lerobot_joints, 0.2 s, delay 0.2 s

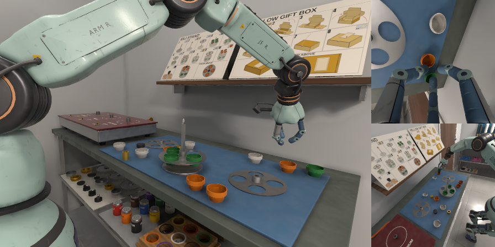R joints 26 41 68 32 44 -31, 653 -241 135, 46 11 -88, 87 -26 42, 22, tips 0 -19 147, 16 10 147, -16 10 146. Torso joints 230. Base. Camera -63 -448 291, 72 68 -17, 69 -72 2
{"j1.pos": 26.0, "j2.pos": 41.1, "j3.pos": 68.2, "j4.pos": 31.6, "j5.pos": 43.6, "j6.pos": -30.6, "grip.pos": 15, "thumb_x.pos": 0.0, "thumb_y.pos": -19.4, "thumb_z.pos": 146.8, "index_x.pos": 16.2, "index_y.pos": 9.7, "index_z.pos": 146.6, "middle_x.pos": -16.1, "middle_y.pos": 9.6, "middle_z.pos": 146.5, "t1.pos": 230.4, "forward.pos": 0.0, "left.pos": 0.0, "turn_left.pos": 0.0}

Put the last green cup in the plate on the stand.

{"j1.pos": 29.0, "j2.pos": 47.7, "j3.pos": 59.3, "j4.pos": 34.5, "j5.pos": 47.3, "j6.pos": -17.9, "grip.pos": 15, "thumb_x.pos": 0.0, "thumb_y.pos": -20.1, "thumb_z.pos": 146.2, "index_x.pos": 16.6, "index_y.pos": 9.8, "index_z.pos": 146.7, "middle_x.pos": -16.2, "middle_y.pos": 9.7, "middle_z.pos": 146.4, "t1.pos": 230.4, "forward.pos": 0.0, "left.pos": -0.1, "turn_left.pos": 0.0}
